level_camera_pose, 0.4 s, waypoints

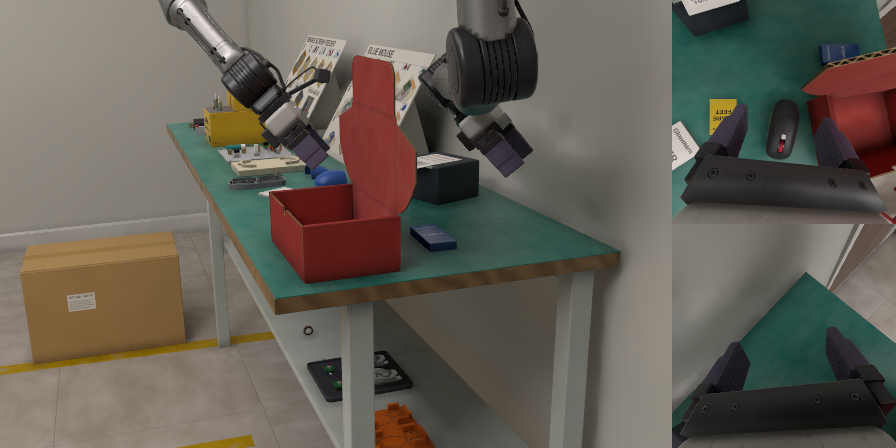R 290 269 1263, 63 74 -24, -36 0 -93, 94. L -41 270 1351, 65 76 -4, -2 -4 -100, 82. Base. Camera 395, -1 28 96, 100 3 0
R572567566563574476464500407094 L490568588565576496498496400082 B500500500

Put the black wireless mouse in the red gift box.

L494579585564577493497493400082
